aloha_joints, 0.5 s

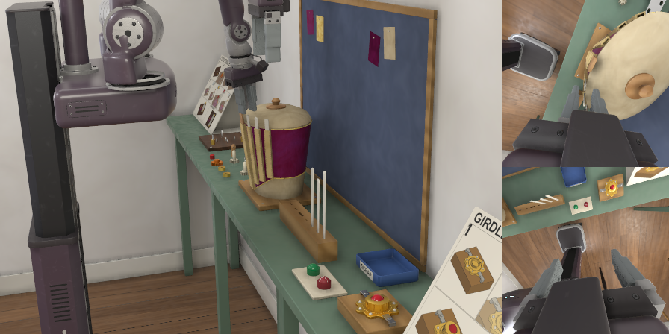R joints 15 2 -5 133 0 50 -15, 314 -258 525, 0 0 -100, 0 -100 0, 94. L joints 17 27 32 108 -13 6 103, 389 298 291, 10 6 -99, 95 29 11, 24. Torso joints 934. Base. Camera -20 -1634 726, 20 93 -30, 98 -22 -3
[0.305, 0.479, 0.552, 1.890, -0.233, 0.109, 1.795, 0.26, 0.269, 0.037, -0.086, 2.317, -0.001, 0.875, -0.268, 1.00, 0.934, 0.000, 0.000, 0.000]

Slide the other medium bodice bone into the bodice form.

[-0.022, 0.604, 0.394, 1.844, -0.012, 0.299, 1.673, 0.26, 0.268, 0.031, -0.077, 2.313, -0.001, 0.875, -0.268, 1.00, 0.934, 0.000, 0.000, 0.000]
